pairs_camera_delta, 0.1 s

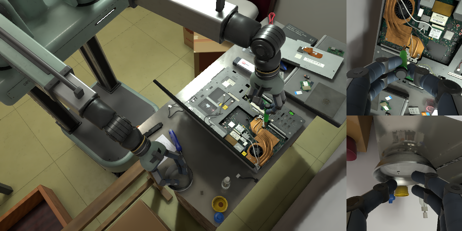R 16 189 802, 68 62 39, 50 -78 38, 20, tips 0 -19 146, 12 18 147, -12 18 147. L 280 -27 775, 27 57 77, -80 -32 51, 6, tips 0 11 146, 12 -11 146, -12 -13 146. Camera 828, -10 -48 -87

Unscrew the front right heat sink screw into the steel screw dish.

R: position x=+0 y=+0 z=+0 grip=+1 thumb thumb_x=+0 thumb_y=+0 thumb_z=+0 index index_x=+0 index_y=+0 index_z=+0 middle middle_x=+0 middle_y=+0 middle_z=+0 | L: position x=+2 y=+3 z=-2 rotation rx=+10.5 ry=+22.6 rz=+30.6 grip=-6 thumb thumb_x=+0 thumb_y=-16 thumb_z=-7 index index_x=+0 index_y=+12 index_z=-5 middle middle_x=+0 middle_y=+14 middle_z=-6
